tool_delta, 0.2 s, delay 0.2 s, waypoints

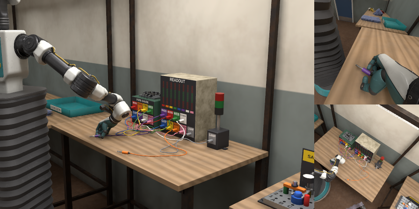R -324 588 1876, -41 89 -22, -48 0 88, 12, tips 18 28 106, 17 66 108, 6 43 74, -10 41 66, -21 39 60. Base. Camera 1435, 0 21 98, 100 0 0

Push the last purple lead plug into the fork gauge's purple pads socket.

R500500501500500500501t499500500i500501500r500500500l500500500 B500500500
